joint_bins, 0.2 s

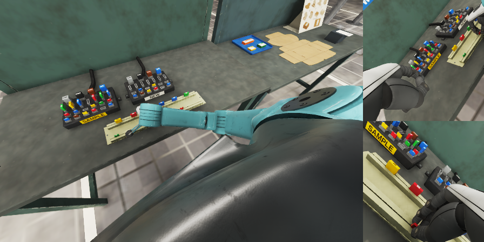R joints 33 21 -52 115 -1 -95 61, 460 -99 36, 7 0 -100, 99 -15 7, 2, tips 15 36 125, 24 54 126, 7 53 126. L joints 78 93 -61 139 84 -63 25, 365 302 238, 0 0 -100, -91 42 0, 0, tips 33 -78 95, 29 -110 121, 6 -40 64. Torso joints 346. Base. Camera 110 -42 528, 43 -33 -84, -61 -80 0

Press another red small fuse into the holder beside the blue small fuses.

128 128 128 128 128 127 128 0 129 136 124 127 125 126 127 125 125 128 128 128 128 128 128 128 0 128 128 128 128 128 128 128 128 128 128 128 128 128
